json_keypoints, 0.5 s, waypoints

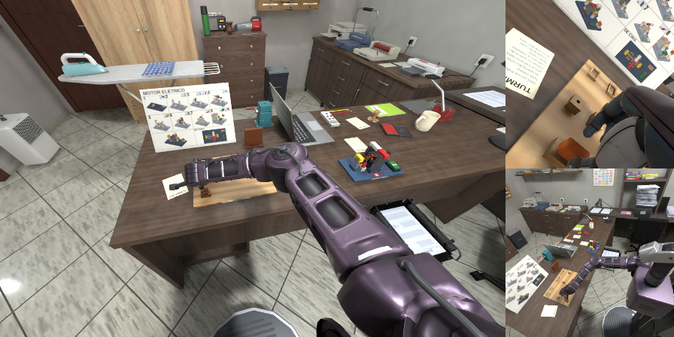R 592 73 67, 0 0 -100, 100 0 0, 14, tips 13 21 105, 13 58 105, 5 37 62, -8 34 55, -18 33 50. Base. Head -13 46. Camera 131 -18 613, 68 -15 -72, -22 -98 0
{"arm": {"points": [591.5, 73.3, 186.8, 574.7, 73.0, 66.7, 608.9, 73.1, 66.8], "thumb": [12.7, 20.6, 104.7], "index": [13.1, 58.1, 105.5], "middle": [5.2, 36.7, 62.0], "ring": [-7.9, 33.8, 55.4], "little": [-17.6, 32.7, 49.9]}, "base": [0.0, 0.0, 0.000], "head": [-0.219, 0.799]}

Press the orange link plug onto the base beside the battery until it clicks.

{"arm": {"points": [591.5, 72.9, 170.3, 574.6, 72.8, 50.3, 608.6, 72.8, 50.3], "thumb": [12.9, 21.1, 103.9], "index": [13.2, 57.8, 104.9], "middle": [5.4, 36.4, 62.2], "little": [-17.4, 32.7, 49.9]}, "base": [0.0, -0.1, 0.000]}
